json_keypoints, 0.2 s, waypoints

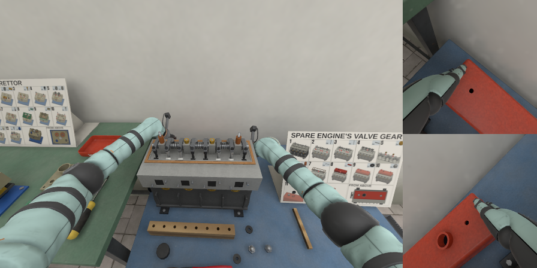R 692 15 810, 15 93 -35, 57 -37 -73, 31, tips 46 87 63, 23 126 73, 4 135 77. L 681 250 815, 28 -83 -48, -26 -54 80, 31, tips 46 -87 63, 22 -126 73, 4 -134 78. Base. Head 13 31. Camera 167 21 1345, 73 20 -65, 23 -97 -4
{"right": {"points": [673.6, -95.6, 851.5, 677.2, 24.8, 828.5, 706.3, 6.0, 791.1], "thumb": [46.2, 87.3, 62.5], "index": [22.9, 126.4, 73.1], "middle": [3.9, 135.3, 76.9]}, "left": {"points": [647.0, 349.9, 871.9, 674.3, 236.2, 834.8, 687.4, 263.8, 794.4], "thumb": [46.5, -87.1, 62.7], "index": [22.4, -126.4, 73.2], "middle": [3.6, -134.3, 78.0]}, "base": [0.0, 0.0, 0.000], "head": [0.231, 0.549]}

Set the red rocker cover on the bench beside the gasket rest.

{"right": {"points": [672.8, -88.6, 853.9, 678.8, 29.8, 827.9, 699.5, 17.4, 801.2], "thumb": [45.6, 87.4, 62.6], "index": [21.9, 116.4, 85.1], "middle": [3.9, 125.3, 88.9]}, "left": {"points": [649.3, 343.6, 873.2, 676.8, 232.1, 834.1, 686.4, 250.3, 805.0], "thumb": [46.5, -87.0, 62.8], "index": [23.4, -118.4, 83.2], "middle": [4.1, -128.1, 86.6]}, "head": [0.230, 0.550]}
